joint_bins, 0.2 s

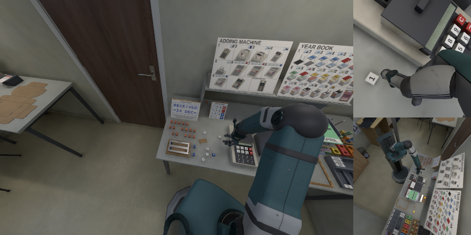R joints -18 45 110 24 89, 491 172 60, -19 57 -80, 25 -76 -60, 0, tips 64 45 113, 20 48 121, 5 37 105. Torso joints 707. Base. Camera -3 218 850, 46 36 -81, 62 -79 0

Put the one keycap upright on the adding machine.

128 129 126 129 127 0 128 128 128 128 128 128 128 128 128 128 128 128 128
